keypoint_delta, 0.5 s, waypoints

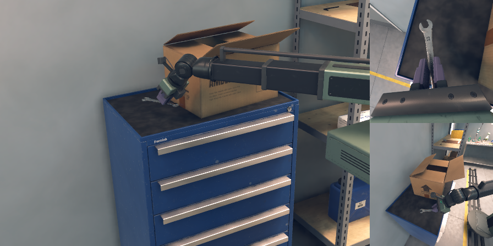R -105 620 1633, -49 76 42, 65 -1 76, 12. Camera 730, -2 40 91, 100 5 0

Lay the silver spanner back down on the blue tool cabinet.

R501557499505496511491497494
